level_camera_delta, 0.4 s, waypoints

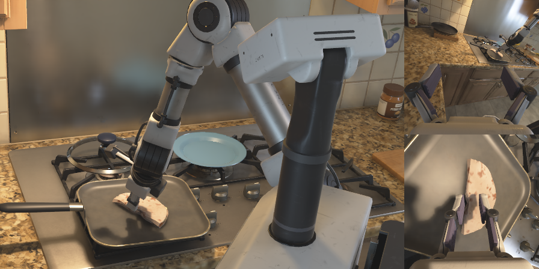R -75 834 1329, -16 83 53, 48 -40 78, 25. L -382 631 636, -4 7 100, 95 -30 6, 96. Camera 930, 4 44 90, 100 -9 0

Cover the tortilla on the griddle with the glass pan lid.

R470450560498514511518 L501500499500500500500
